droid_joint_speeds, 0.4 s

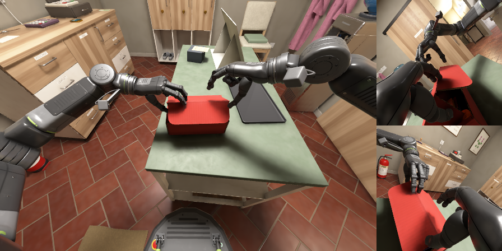R joints 99 59 -71 115 98 -48 12, 494 -103 189, 9 39 -92, 63 69 35, 72, tips 15 3 125, 23 90 125, 6 90 125, -10 40 66, -21 39 60. L joints 80 46 -63 95 140 -55 -67, 495 49 143, 0 -64 -77, 8 76 -64, 67, tips 16 -5 124, 24 -86 125, 6 -89 125, -10 -41 63, -21 -40 57. Torso joints 170. Base. Head 0 41. Camera 168 0 443, 62 0 -78, 1 -100 0

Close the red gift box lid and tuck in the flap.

[0.30, -0.26, -0.19, 0.16, -0.68, -0.44, 1.26, 0.24, 0.000, 0.000, 0.000, 0.000, 0.000, 0.000, 0.000, 0.000, 0.000, 0.000, 0.000, 0.000, 0.000, 0.000, 0.000, -0.01, 0.00, 0.00, 0.00, 0.00, 0.00, -0.01, 0.32, 0.000, 0.000, 0.000, 0.004, -0.003, 0.000, 0.000, 0.000, 0.000, 0.000, 0.000, 0.003, 0.000, 0.000, 0.000, 0.001, 0.000, 0.000, 0.000, 0.00, 0.00]
